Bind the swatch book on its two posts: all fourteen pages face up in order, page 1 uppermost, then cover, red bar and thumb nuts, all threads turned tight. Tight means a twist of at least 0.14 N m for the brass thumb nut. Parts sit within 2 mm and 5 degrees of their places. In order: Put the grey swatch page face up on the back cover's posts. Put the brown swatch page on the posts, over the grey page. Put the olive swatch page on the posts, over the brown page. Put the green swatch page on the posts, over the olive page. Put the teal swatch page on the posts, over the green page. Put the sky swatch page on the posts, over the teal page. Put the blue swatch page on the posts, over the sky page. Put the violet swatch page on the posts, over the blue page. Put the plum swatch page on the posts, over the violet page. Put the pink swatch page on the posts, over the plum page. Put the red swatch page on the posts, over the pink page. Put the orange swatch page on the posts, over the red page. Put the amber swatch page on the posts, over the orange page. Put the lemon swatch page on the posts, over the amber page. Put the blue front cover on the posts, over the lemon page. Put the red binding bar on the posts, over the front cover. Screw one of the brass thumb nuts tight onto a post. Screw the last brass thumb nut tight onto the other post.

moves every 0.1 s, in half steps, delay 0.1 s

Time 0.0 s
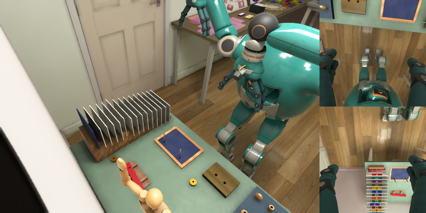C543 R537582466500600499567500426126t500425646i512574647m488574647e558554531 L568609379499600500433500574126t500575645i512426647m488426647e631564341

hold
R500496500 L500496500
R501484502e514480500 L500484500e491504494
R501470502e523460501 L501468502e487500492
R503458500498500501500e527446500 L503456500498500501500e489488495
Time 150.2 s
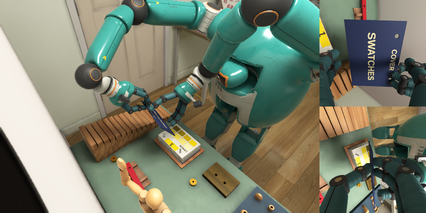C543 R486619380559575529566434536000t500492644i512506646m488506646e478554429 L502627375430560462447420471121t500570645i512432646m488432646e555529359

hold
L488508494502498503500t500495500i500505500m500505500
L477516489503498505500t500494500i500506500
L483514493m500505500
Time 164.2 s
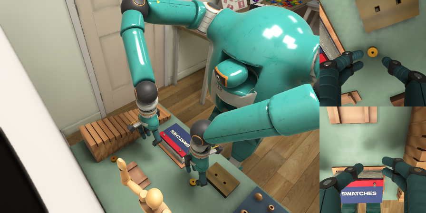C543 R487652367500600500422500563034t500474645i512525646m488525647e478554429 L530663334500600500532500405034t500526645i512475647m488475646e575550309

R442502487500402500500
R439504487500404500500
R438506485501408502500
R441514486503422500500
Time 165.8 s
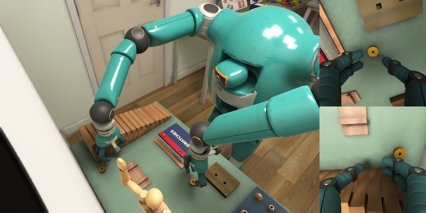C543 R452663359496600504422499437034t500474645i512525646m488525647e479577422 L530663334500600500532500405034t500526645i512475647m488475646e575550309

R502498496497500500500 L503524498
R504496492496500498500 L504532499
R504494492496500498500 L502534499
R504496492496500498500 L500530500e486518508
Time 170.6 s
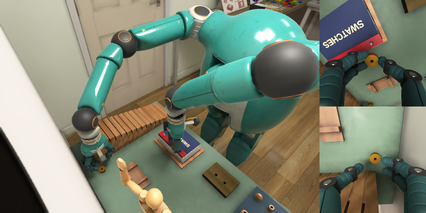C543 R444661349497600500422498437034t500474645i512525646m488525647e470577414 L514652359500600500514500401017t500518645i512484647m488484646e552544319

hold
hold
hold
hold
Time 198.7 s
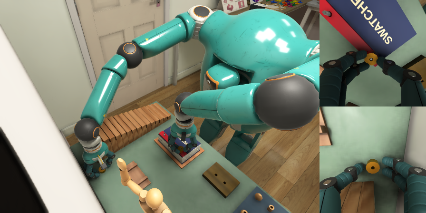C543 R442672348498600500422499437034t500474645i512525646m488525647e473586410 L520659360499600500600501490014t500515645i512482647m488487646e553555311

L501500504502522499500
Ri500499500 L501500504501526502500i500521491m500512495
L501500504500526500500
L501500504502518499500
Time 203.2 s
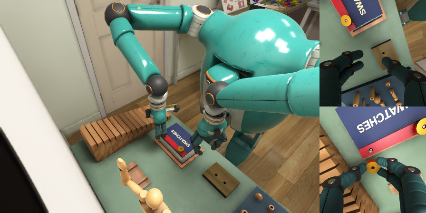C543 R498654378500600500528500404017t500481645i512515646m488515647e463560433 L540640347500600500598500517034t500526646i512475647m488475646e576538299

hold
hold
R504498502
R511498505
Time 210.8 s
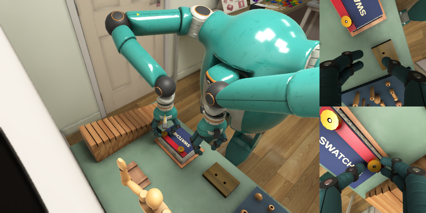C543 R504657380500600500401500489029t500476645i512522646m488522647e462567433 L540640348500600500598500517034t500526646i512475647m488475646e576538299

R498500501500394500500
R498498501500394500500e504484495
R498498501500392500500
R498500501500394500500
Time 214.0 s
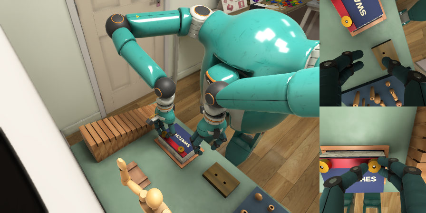C543 R504657379500600501450499587016t500484645i512517646m488517647e462570433 L540640347500600500598500517034t500526646i512475647m488475646e576538299

R499500496498604501500e498510504
R499500496500604500500
R499500496500604500500
R498500497498604501500e497510507
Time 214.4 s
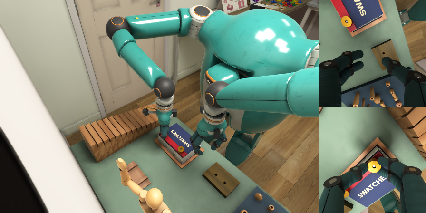C543 R504658379500600501525499597016t500484645i512517646m488517647e461573434 L540640348500600500598500517034t500526646i512475647m488475646e576538299

R498500497498604501500
R498500497498604501500
R499500498500606500500e497510507
R499500498500604500500
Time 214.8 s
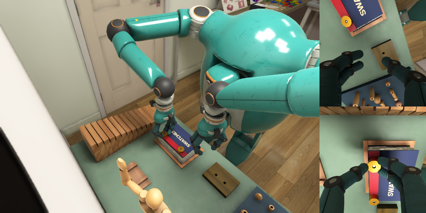C543 R503658380500600501581500559016t500483645i512517646m488517647e461575435 L540640348500600500598500517034t500526646i512475647m488475646e576538299

R499500498498604501500
R499500498498606501500e499512508
R500500500500606500500
R500500500500598500500
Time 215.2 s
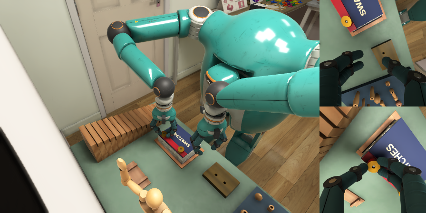C543 R503658380500600501597500475016t500483645i512516646m488517647e461578437 L540640347500600500598500517034t500526646i512475647m488475646e576538299

R499500498500562500500
hold
R499500498
hold
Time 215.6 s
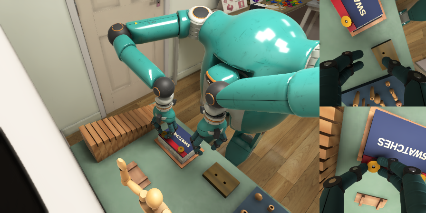C543 R503658380500600501586500450016t500483645i512516646m488516647e461580438 L540640347500600500598500517034t500526646i512475647m488475646e576538299

Rt500507498i500495499m500493498
R499500498498498501500t500502499i500498499m500498499
R499500498498494501500t500499500i500501500m500501500
R499500498500480500500t500498500i500502500m500502500
R500500500500464500500t500497500i500503500m500503500e500488497
R500500500500434500500t500496500i500504500m500504500
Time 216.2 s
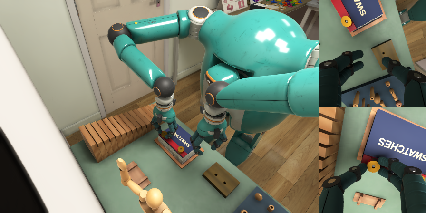C543 R503658380500600500591500459020t500481645i512518647m488518647e461579438 L540640347500600500598500517034t500526646i512475647m488475646e576538299

R500500500500406500500
R500502500502394499500
R500500497502392499500m500502500e500482490
R500498497499392498500i500501500
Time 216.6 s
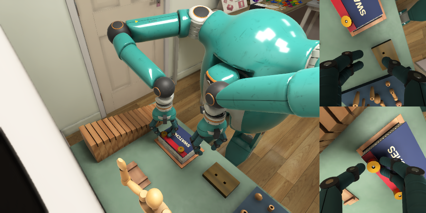C543 R503658380500600500599500516027t500477645i512521647m488521647e461577437 L540640347500600500598500517034t500526646i512475647m488475646e576538299

R502500499499392498500
R502500499500392500500
R502500499500394500500e503484490
R502500499500394500500
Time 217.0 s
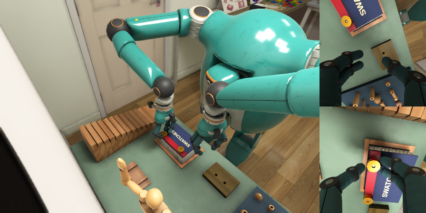C543 R503658380500600500548500588028t500477645i512522647m488523647e461573435 L540640347500600500598500517034t500526646i512475647m488475646e576538299

R502498499500392500500
R501500502500392500500e501486494
R501500502499392498500
R501500502500392500500
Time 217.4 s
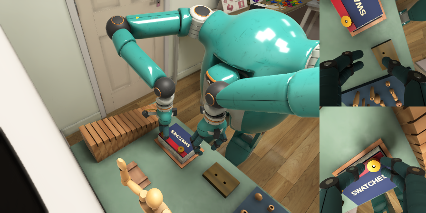C543 R504657379500600500479500598028t500477645i512522647m488523647e462571434 L540640347500600500598500517034t500526646i512475647m488475646e576538299

R501500502500392500500
R503500500500392500500e503484493
R501500502500394500500
R501498502499392498500
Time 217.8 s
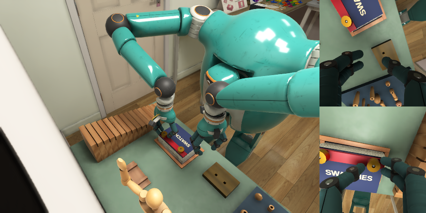C543 R504657380500600500410500544028t500477645i512522647m488523647e462568432 L540640347500600500598500517034t500526646i512475647m488475646e576538299

R500500503499392498500
R500500503500392500500e501484494
R500500503500392500500
R500500500500392500500
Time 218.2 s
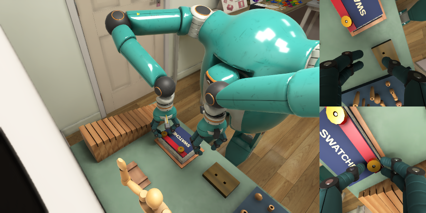C543 R504657380500600500403500474028t500477645i512522647m488523647e462566432 L540640347500600500598500517034t500526646i512475647m488475646e576538299

R498498501500392500500
R498500501500392500500e504486495
R498500501500392500500
R497500500500392500500
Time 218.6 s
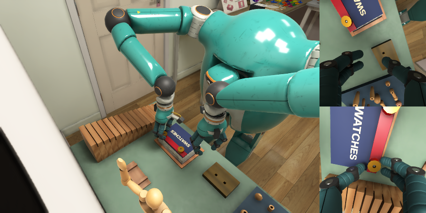C543 R504657380500600500461500408028t500477645i512522647m488523647e463563431 L540640347500600500598500517034t500526646i512475647m488475646e576538299

R498500501502400499500
R498500501500438500500
R500500500500478500500
R500500500500496500500
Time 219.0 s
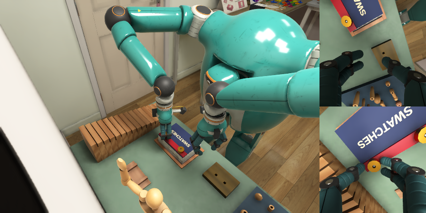C543 R504657381500600500518500402028t500477645i512522647m488523647e463562431 L540640347500600500598500517034t500526646i512475647m488475646e576538299

hold
Rt500504500i500496500m500495500
Rt500505500i500495500m500494500
R500500500500502500500t500505500
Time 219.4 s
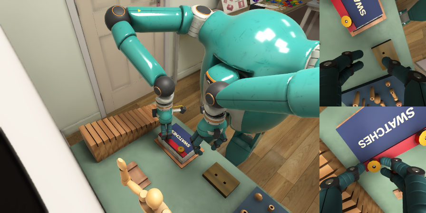C543 R504657381500600500518500402023t500480645i512520647m488520647e463562431 L540640347500600500598500517034t500526646i512475647m488475646e576538299

R502500499500508500500t500505500i500495500m500494500
R500500500500514500500t500505500i500499500m500499499
R501500502500530500500t500502499i500498499m500497499e502498499
R503500500500550500500t500506497i500496498m500495497
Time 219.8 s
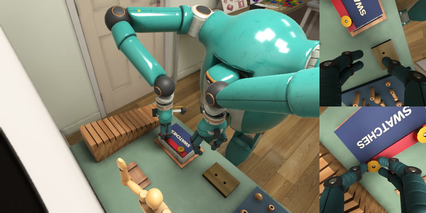C543 R504657380500600500510500401018t500482646i512518647m488518647e463562431 L540640347500600500598500517034t500526646i512475647m488475646e576538299

R503500500500576500500t500508496i500493497m500491497
R502502499500596500500t500509497m500490497
R503500498500604500500t500508497e499508498
R503500498500606500500
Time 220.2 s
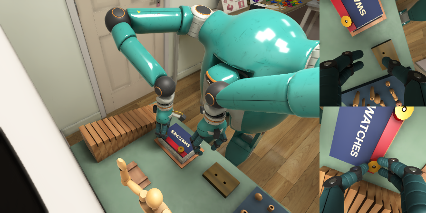C543 R504657380500600500444500417016t500484645i512516646m488517647e463564431 L540640347500600500598500517034t500526646i512475647m488475646e576538299

R503502498500606500500i500495499
R503502498500604500500e500510500
R503502498500606500500
R503502498500606500500
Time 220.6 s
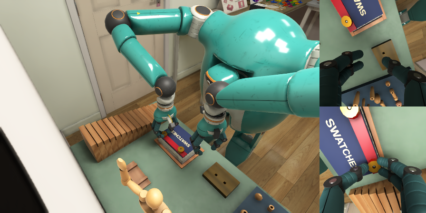C543 R504657380500600500402500482015t500484644i512516646m488518647e462566432 L540640347500600500598500517034t500526646i512475647m488475646e576538299

R502502496500606500500e498512501
R502502496500606500500
R500502497500606500500
R500502497500606500500e498510504
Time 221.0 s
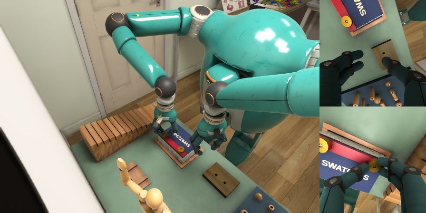C543 R504657379499600500413499549015t500485644i512516646m488518647e462568432 L540640347500600500598500517034t500526646i512475647m488475646e576538299

R500502497500606500500
R500502497500606500500
R500502497499606498500t500503499i500496499m500492497e498512504
R500502497499606498500t500501500i500497500m500493498
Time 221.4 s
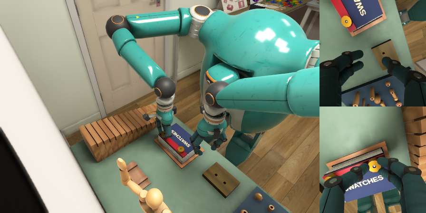C543 R504657379499600501474499597015t500485644i512516646m488518647e462571433 L540640347500600500598500517034t500526646i512475647m488475646e576538299

R500502497500606500500
R500502497500606500500
R499502498500604500500t500503499i500497499e499510506
R499502498498606501500
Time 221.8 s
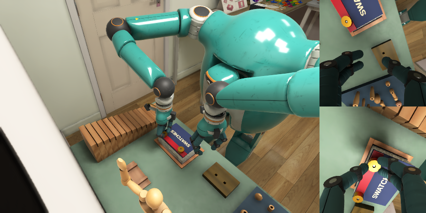C543 R503657380500600501559499581016t500484645i512516647m488517647e461574435 L540640348500600500598500517034t500526646i512475647m488475646e576538299

R499502498498606501500m500494498
R499502498500606500500e499512506
R499502498500606500500
R500502500500606500500
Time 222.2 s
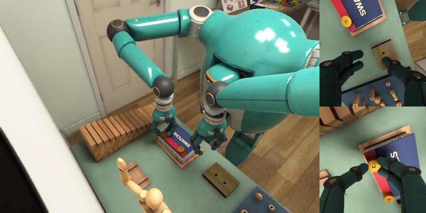C543 R503657380500600501599500515016t500484645i512516646m488517647e461576437 L540640347500600500598500517034t500526646i512475647m488475646e576538299

R500504500500606500500e499514506
R500504500498598501500
R500502500498562501500
hold
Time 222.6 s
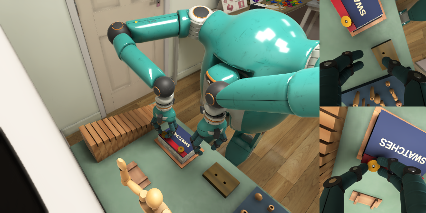C543 R503657380500600500589500454016t500483645i512516646m488516646e461578438 L540640347500600500598500517034t500526646i512475647m488475646e576538299

hold
hold
R499502498500498500500t500502500i500499500m500498500
R499502498500494500500t500501500i500499500m500500501
R500502500500480500500t500498500i500502500m500502500
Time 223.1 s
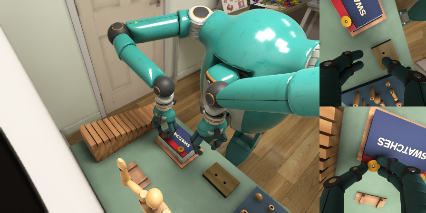C543 R503657380500600500587500450016t500483645i512516646m488517647e461579438 L540640347500600500598500517034t500526646i512475647m488475646e576538299

R501504502500464500500t500497500i500503500m500503500
R501504502500434500500t500496500i500505500m500504499
R500502500500408500500t500496500m500504500e500484493
R499500498500398500500
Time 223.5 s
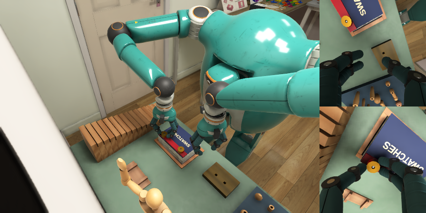C543 R503658380500600500599500486023t500479645i512519646m488520647e461578438 L540640347500600500598500517034t500526646i512475647m488475646e576538299

R499498498500396500500i500502500m500502500
R500500497500396500500
R502500499500396500500e503484490
R502500499500396500500i500501500
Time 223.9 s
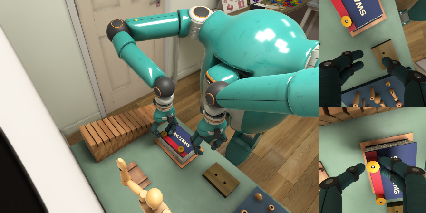C543 R503658380500600500574500567027t500477645i512522646m488522647e461574436 L540640347500600500598500517034t500526646i512475647m488475646e576538299

R502500499500396500500
R502502499502396499500t500499500
R502500499500396500500e503484493
R503500500500396500500
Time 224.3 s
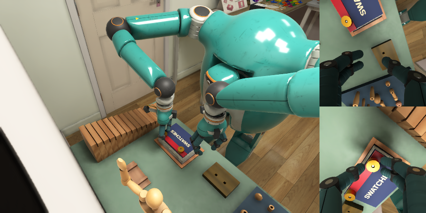C543 R504658380500600500506500600028t500476645i512522646m488522647e461572434 L540640347500600500598500517034t500526646i512475647m488475646e576538299

R503500500500394500500
R501502502502396499500
R501500502499396498500e501486494
R501500502499396498500
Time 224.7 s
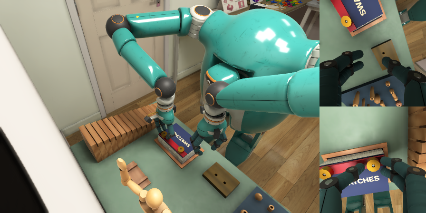C543 R504658380500600500433500575029t500476645i512522646m488522647e462569433 L540640347500600500598500517034t500526646i512475647m488475646e576538299

R501500502500396500500
R501498502500396500500
R500500503500394500500e504486495
R500502503500396500500
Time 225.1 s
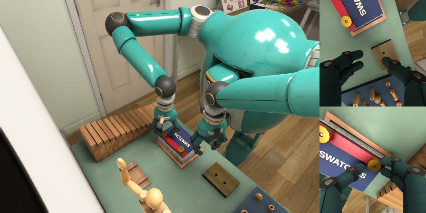C543 R504658380500600500400500505029t500476645i512522646m488522647e462567432 L540640347500600500598500517034t500526646i512475647m488475646e576538299

R501500502500396500500
R498500501500396500500
R498500501499396498500e503484498
R498500501502396499500
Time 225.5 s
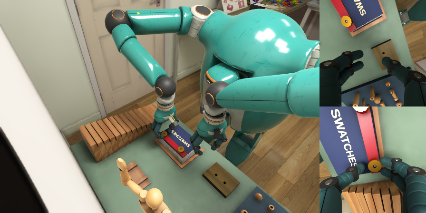C543 R504658381500600500425500433029t500476645i512522646m488522647e463564432 L540640347500600500598500517034t500526646i512475647m488475646e576538299

R498500501500396500500
R498502501500396500500
R498500501500396500500
R497500500500396500500e504486495
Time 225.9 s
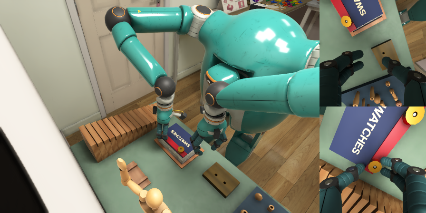C543 R504658381500600500494500400029t500476645i512522646m488522647e463562431 L540640347500600500598500517034t500526646i512475647m488475646e576538299

R497500500500402500500
R499500498500438500500
hold
hold
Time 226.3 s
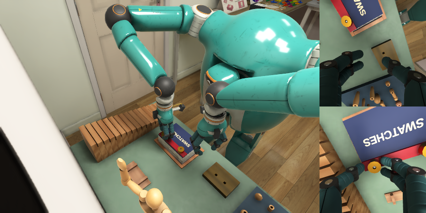C543 R504658381500600500540500408029t500476645i512522646m488522647e464561430 L540640347500600500598500517034t500526646i512475647m488475646e576538299

hold
Rt500505500i500496500m500495500
hold
R500500500502506499500i500496500m500495500
R500500500502516499500t500505500i500496500m500501500
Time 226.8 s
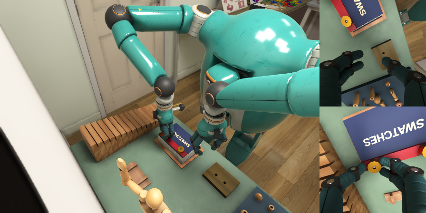C543 R504658381500600500538500408021t500481645i512519646m488520647e464561430 L540640347500600500598500517034t500526646i512475647m488475646e576538299

R500500500500532500500t500505500i500496500
R501500502500550500500t500502500i500496500
R501500502500570500500t500504498i500497499m500494499
R502502499500584500500t500512494i500490496m500487496e500504500
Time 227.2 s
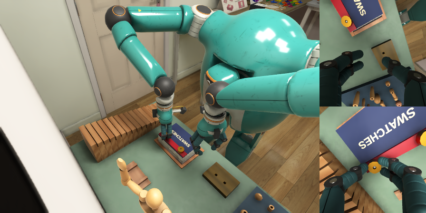C543 R504658381500600500511500401019t500483646i512517647m488521647e463562430 L540640347500600500598500517034t500526646i512475647m488475646e576538299

R499502498501592502500t500520490i500484493m500481493
R500500500501594502500t500521490i500483493m500481493
R500500500498594501500m500481493
R500500500498592501500e497508502
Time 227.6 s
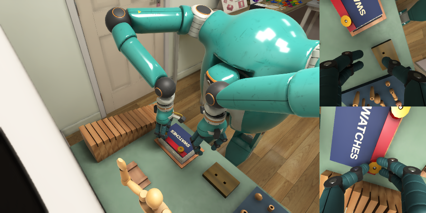C543 R504658380500600500438500421014t500485644i512515646m488519646e463564431 L540640347500600500598500517034t500526646i512475647m488475646e576538299

R502500499500592500500
R502502499500594500500t500518492i500487495m500483494
R502502499500594500500t500519491i500486494m500482493
R502502499500594500500t500520491i500485494m500481493e500508500
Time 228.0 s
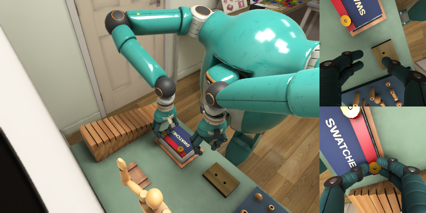C543 R504658380500600500404500471014t500485644i512515646m488519647e462566431 L540640347500600500598500517034t500526646i512475647m488475646e576538299

R502502499500594500500
R502502499500592500500
R502502499500588500500
R502502499500584500500e500506500
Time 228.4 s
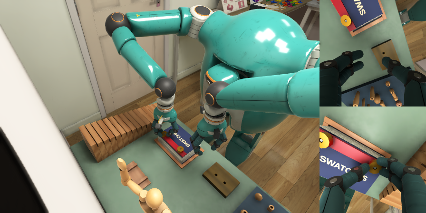C543 R504658379500600500411500546014t500486644i512515646m488519647e462569432 L540640347500600500598500517034t500526646i512475647m488475646e576538299

R502502499500576500500
R502502499500568500500
R502502499500562500500
R502502499500558500500
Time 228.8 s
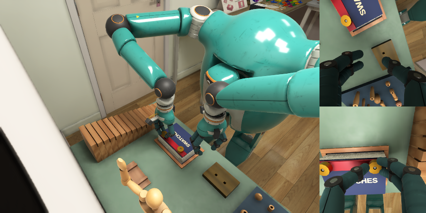C543 R504658379499600500447499585014t500486644i512515646m488519647e462570433 L540640347500600500598500517034t500526646i512475647m488475646e576538299

R503502498499552498500
R503502498499544498500t500519491m500479492e500502500
R504502499500528500500
hold
